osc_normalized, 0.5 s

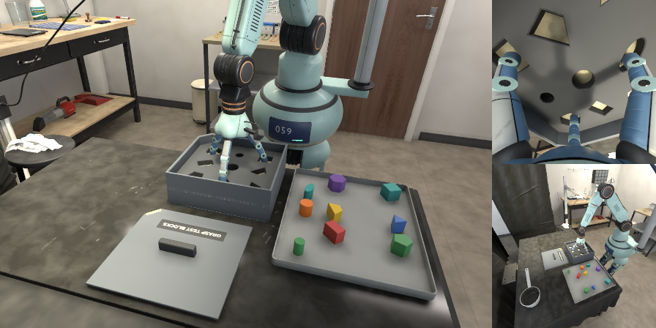R 366 -100 828, 2 0 -100, 52 -85 1, 142, tips 0 -89 144, 74 42 145, -73 42 146. Base. Camera 1091 143 1280, -83 -23 -51, -29 96 3

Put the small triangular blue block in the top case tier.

[0.002, 0.000, 0.143, 0.000, 0.000, 0.000, -1.00, 0.000, 0.000, 0.000, 0.000, 0.000, 0.000, 0.000, 0.000, 0.000, 0.000, 0.000, 0.000]
